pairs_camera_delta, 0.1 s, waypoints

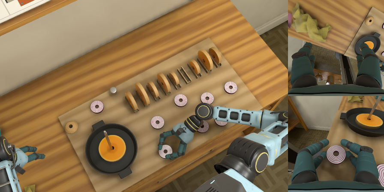R 83 215 1393, -67 71 21, -64 -70 31, 27, tips 19 -24 129, 19 19 128, -19 33 131, -19 -32 131. L -381 230 1120, 2 39 92, 62 -72 29, 112, tips 19 66 131, 19 -66 131, -19 -66 131, -19 66 131. Base. Camera 1408, -2 -39 -92

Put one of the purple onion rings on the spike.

R: position x=+0 y=+0 z=+0 rotation rx=-0.3 ry=+0.2 rz=+0.0 grip=+3 thumb thumb_x=+0 thumb_y=-6 thumb_z=+2 index index_x=+0 index_y=+11 index_z=+3 middle middle_x=+0 middle_y=-3 middle_z=+0 ring ring_x=+0 ring_y=+3 ring_z=+1 | L: position x=+0 y=+0 z=+0 rotation rx=+0.1 ry=+0.0 rz=+0.0 | base forward=+0 left=+0 turn_left=+0.0
